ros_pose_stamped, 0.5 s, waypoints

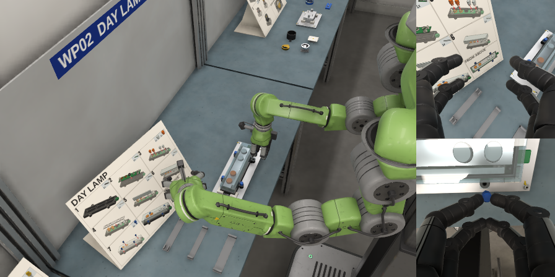R 437 -114 78, 0 -1 -100, 0 -100 1, 7, tips 18 -9 146, 18 14 146, -18 6 145, -18 -5 145. L 586 219 240, 48 -59 -65, -77 -63 0, 60, tips 18 38 147, 18 -38 147, -18 -38 146, -18 38 146. Base. Camera 196 787 1172, 31 -60 -74, -91 -41 -5
right_pose: {position: {x: 0.4371, y: -0.1141, z: 0.0776}, orientation: {x: 1.000, y: 0.000, z: -0.001, w: 0.005}}
right_gripper: {position: 0.0069}
right_thumb: {thumb_x: 0.0184, thumb_y: -0.0092, thumb_z: 0.1461}
right_index: {index_x: 0.0184, index_y: 0.0136, index_z: 0.1462}
right_middle: {middle_x: -0.0184, middle_y: 0.0057, middle_z: 0.1455}
right_ring: {ring_x: -0.0184, ring_y: -0.0054, ring_z: 0.1454}
left_pose: {position: {x: 0.5865, y: 0.2186, z: 0.2399}, orientation: {x: 0.820, y: -0.388, z: 0.380, w: 0.180}}
left_gripper: {position: 0.0596}
left_thumb: {thumb_x: 0.0184, thumb_y: 0.0379, thumb_z: 0.1466}
left_index: {index_x: 0.0184, index_y: -0.0377, index_z: 0.1469}
left_middle: {middle_x: -0.0184, middle_y: -0.0380, middle_z: 0.1465}
left_ring: {ring_x: -0.0184, ring_y: 0.0379, ring_z: 0.1465}
base: {forward: 0.0000, left: 0.0000, turn_left: 0.000}

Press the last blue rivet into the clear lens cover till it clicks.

right_pose: {position: {x: 0.4407, y: -0.1130, z: 0.0641}, orientation: {x: 1.000, y: 0.000, z: -0.001, w: 0.001}}
right_gripper: {position: 0.0000}
right_thumb: {thumb_x: 0.0184, thumb_y: 0.0003, thumb_z: 0.1415}
right_index: {index_x: 0.0184, index_y: -0.0013, index_z: 0.1402}
right_middle: {middle_x: -0.0184, middle_y: -0.0069, middle_z: 0.1397}
right_ring: {ring_x: -0.0184, ring_y: 0.0064, ring_z: 0.1395}
left_pose: {position: {x: 0.5866, y: 0.2181, z: 0.2399}, orientation: {x: 0.820, y: -0.389, z: 0.380, w: 0.180}}
left_gripper: {position: 0.0601}
left_thumb: {thumb_x: 0.0184, thumb_y: 0.0384, thumb_z: 0.1466}
left_index: {index_x: 0.0184, index_y: -0.0374, index_z: 0.1469}
left_middle: {middle_x: -0.0184, middle_y: -0.0383, middle_z: 0.1465}
left_ring: {ring_x: -0.0184, ring_y: 0.0376, ring_z: 0.1465}
base: {forward: -0.0001, left: 0.0001, turn_left: 0.000}
